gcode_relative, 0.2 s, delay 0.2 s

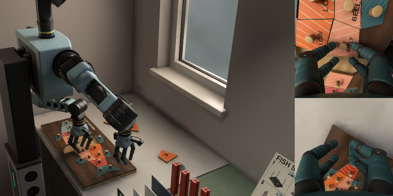R 266 -275 898, 0 0 -100, -87 -49 0, 23, tips 19 -19 131, 19 20 131, -19 20 131, -19 -20 131. L 154 -40 862, 0 0 -100, -99 -16 0, 28, tips 19 21 131, 19 -23 131, -19 -19 131, -19 19 131. Base. Camera -408 -1441 1872, 50 74 -44, 84 -55 3

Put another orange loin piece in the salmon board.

T1 G91 G1 X0.0 Y0.0 Z0.0 A0.0 B0.0 C0.0 S22.6
T2 G91 G1 X13.8 Y4.2 Z9.3 A0.0 B0.0 C-0.5 S15.2
T2 M100 (thumb) 0.0 -4.7 -2.0
T2 M100 (index) 0.0 6.3 -3.0
T2 M100 (middle) 0.0 10.2 -3.0
T2 M100 (ring) 0.0 -10.7 -2.9
